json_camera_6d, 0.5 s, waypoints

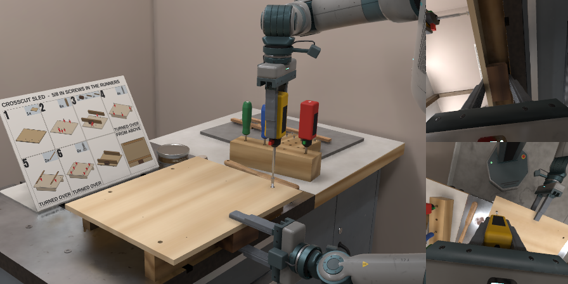R 150 -28 1336, 0 95 31, -48 27 -83, 42. L 51 195 1231, -73 -23 64, -1 95 32, 60. Base. Camera 624, 1 -95 -32
{"right": {"position": [0.150, -0.028, 1.336], "rotation": [0.877, 0.147, -0.457, -0.480, 0.275, -0.833], "gripper": 0.042}, "left": {"position": [0.051, 0.195, 1.231], "rotation": [0.679, -0.230, 0.697, -0.011, 0.946, 0.323], "gripper": 0.060}, "base": [0.000, 0.000, 0.000]}

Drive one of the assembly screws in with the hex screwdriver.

{"right": {"position": [0.150, -0.021, 1.339], "rotation": [0.874, 0.146, -0.464, -0.486, 0.275, -0.830], "gripper": 0.032}, "left": {"position": [0.051, 0.195, 1.231], "rotation": [0.681, -0.230, 0.696, -0.010, 0.947, 0.322], "gripper": 0.020}, "base": [0.000, 0.000, 0.000]}
